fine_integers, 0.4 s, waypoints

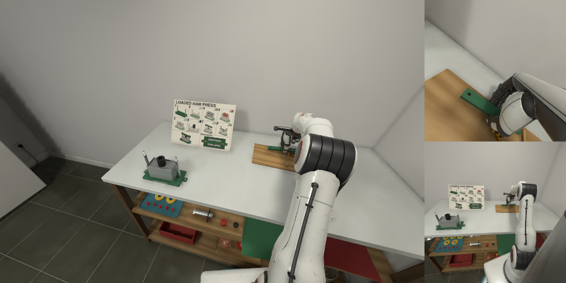R 747 -349 34, -3 -7 -100, 94 -35 0, 25, tips 21 43 176, 33 89 177, 9 89 177, -14 58 85, -30 58 76. Base. Camera 29 151 625, 81 -4 -59, -5 -100 0
74701,-34877,3356,25455,17725,-923,2470,2146,4319,17603,3328,8901,17729,913,8938,17705,-1384,5774,8520,-3011,5766,7648,0,0,0

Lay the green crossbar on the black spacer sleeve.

74619,-34401,5207,25456,17728,-917,986,2334,6144,17091,3217,8064,17465,867,8115,17408,-1378,5890,8055,-3025,5886,7296,23,12,2
